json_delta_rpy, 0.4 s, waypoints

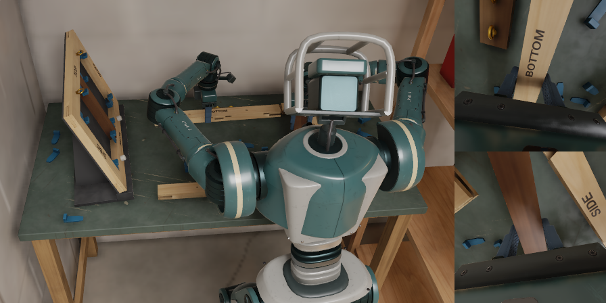R 460 -140 75, 0 1 -100, -37 -93 0, 41. L 585 155 70, -1 1 -100, -100 7 1, 42. Base. Camera -754 452 1149, 71 -20 -67, -24 -97 4

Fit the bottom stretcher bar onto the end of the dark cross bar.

{"right": {"position": {"x": 1.1, "y": 10.6, "z": 0.6}, "rotation": {"roll": -0.2, "pitch": 0.1, "yaw": 8.2}, "grip": 0.29}, "left": {"position": {"x": -37.4, "y": 27.6, "z": 3.8}, "rotation": {"roll": -0.2, "pitch": -0.2, "yaw": 21.6}, "grip": 0.29}}
